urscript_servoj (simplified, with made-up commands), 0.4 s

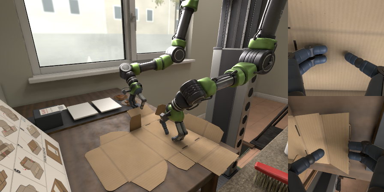R joints 14 8 75 51 -99 74, 485 -206 40, -1 24 -97, 5 -97 -24, 46, tips 0 -32 129, 12 31 130, -12 31 130. L joints -12 3 78 41 -69 89, 496 70 4, 13 0 -99, 2 -100 0, 34, tips 0 26 129, 12 -25 131, -12 -26 130. Torso joints 746. Base. Camera 926 486 410, -54 -77 -34, -82 58 -2
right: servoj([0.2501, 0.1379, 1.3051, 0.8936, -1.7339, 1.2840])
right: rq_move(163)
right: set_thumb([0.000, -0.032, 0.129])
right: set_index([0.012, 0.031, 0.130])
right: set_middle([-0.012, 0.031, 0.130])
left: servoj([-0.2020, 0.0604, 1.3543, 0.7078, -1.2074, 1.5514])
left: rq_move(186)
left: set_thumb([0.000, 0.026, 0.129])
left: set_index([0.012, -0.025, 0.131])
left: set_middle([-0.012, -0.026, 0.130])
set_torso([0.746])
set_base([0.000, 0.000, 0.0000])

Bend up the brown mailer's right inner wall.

right: servoj([0.2523, 0.1403, 1.3106, 0.9801, -1.7687, 1.3084])
right: rq_move(194)
right: set_index([0.012, 0.023, 0.128])
right: set_middle([-0.012, 0.023, 0.128])
left: servoj([-0.1983, 0.0594, 1.3283, 0.7199, -1.1905, 1.5304])
left: rq_move(175)
left: set_thumb([0.000, 0.029, 0.131])
left: set_middle([-0.012, -0.030, 0.136])
set_torso([0.745])
set_base([0.000, 0.000, -0.0001])
